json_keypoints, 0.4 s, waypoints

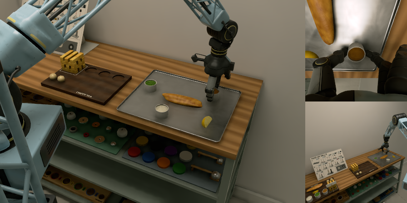R 637 -555 898, 3 -1 -100, 94 -34 4, 49, tips 0 -37 176, 30 122 160, 0 35 179, -30 121 161. Camera -404 -405 1600, 80 8 -60, 10 -99 1
{"arm": {"points": [632.5, -553.8, 1017.5, 604.3, -543.2, 896.3, 669.0, -566.9, 898.8], "thumb": [0.0, -37.0, 176.3], "index": [30.3, 121.7, 159.7], "middle": [0.0, 35.2, 178.7], "ring": [-30.3, 120.8, 160.5]}}

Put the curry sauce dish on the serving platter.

{"arm": {"points": [635.7, -541.7, 1043.2, 615.0, -533.9, 922.3, 664.6, -552.1, 924.2], "thumb": [0.0, -32.6, 175.3], "index": [30.3, 112.8, 166.8], "middle": [0.0, 24.7, 176.4], "ring": [-30.3, 112.3, 167.1]}}
